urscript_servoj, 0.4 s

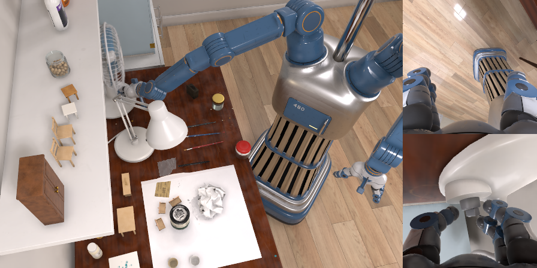R joints 34 84 -35 42 113 -34 -132, 445 -727 65, -6 -83 -56, 95 -22 24, 32, tips 0 -29 115, 15 29 117, -15 22 116. L joints -5 34 -23 119 -16 25 90, 405 271 211, 0 0 -100, 0 -100 0, 115, tips 0 72 116, 15 -71 117, -15 -71 117. Torso joints 265. Camera 1139 86 1292, -47 -28 -84, -55 83 3
servoj([0.5980, 1.4729, -0.6125, 0.7300, 1.9734, -0.5907, -2.3082]) # right
rq_move(185) # right
set_thumb([0.000, -0.029, 0.115]) # right
set_index([0.015, 0.029, 0.117]) # right
set_middle([-0.015, 0.022, 0.116]) # right
servoj([-0.0844, 0.5879, -0.4076, 2.0768, -0.2767, 0.4415, 1.5664]) # left
rq_move(0) # left
set_thumb([0.000, 0.072, 0.116]) # left
set_index([0.015, -0.071, 0.117]) # left
set_middle([-0.015, -0.071, 0.117]) # left
set_torso([0.265])

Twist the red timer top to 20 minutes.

servoj([0.5822, 1.4639, -0.6233, 0.7609, 1.9641, -0.5846, -2.2831]) # right
rq_move(168) # right
set_thumb([0.000, -0.032, 0.116]) # right
set_index([0.016, 0.030, 0.118]) # right
set_middle([-0.015, 0.031, 0.117]) # right
servoj([-0.0835, 0.5882, -0.4072, 2.0764, -0.2765, 0.4415, 1.5658]) # left
